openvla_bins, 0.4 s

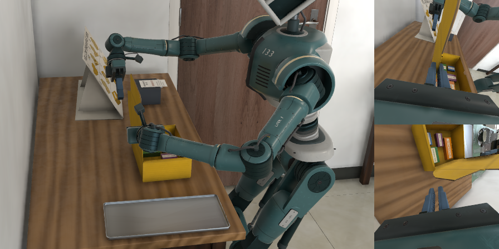R -245 -106 1948, 14 96 -23, 21 -26 -94, 10. L -145 17 1694, -21 -12 97, 98 -7 20, 6. Base. Camera 976, 4 -89 -46

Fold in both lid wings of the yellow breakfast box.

157 135 105 128 128 128 0 128 128 128 128 128 128 0 128 128 128
